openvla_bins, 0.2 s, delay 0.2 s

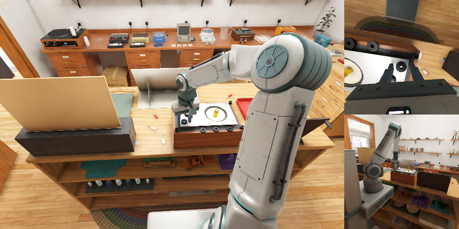R 56 30 773, -1 70 71, -95 21 -22, 44. Base. Head -3 45. Camera 736, 0 -71 -71

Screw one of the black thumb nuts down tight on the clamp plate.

128 128 128 128 128 128 10 128 128 128 128 128
